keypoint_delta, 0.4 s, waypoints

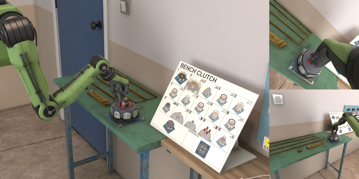R -65 746 1625, 5 100 -3, 78 -2 63, 1, tips 15 35 124, 16 57 125, 7 44 69, -10 40 61. Base. Camera 844, 0 40 92, 100 -1 0

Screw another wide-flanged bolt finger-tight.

R500500500504500503497500498t502516495i503487495m500500495r500501498 B500500500
